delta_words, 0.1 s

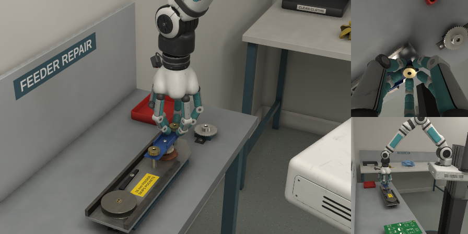R 9 638 1071, 0 100 0, 90 0 -44, 31, tips 0 -23 147, 22 -7 147, 13 19 146, -14 19 147, -22 -8 147. Base. Camera 725, 1 50 87, 100 -2 0

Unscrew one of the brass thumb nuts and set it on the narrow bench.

R right 1 near 1 tipaway 0 close 9t500505500i495502500m498496500r504495500l505502500
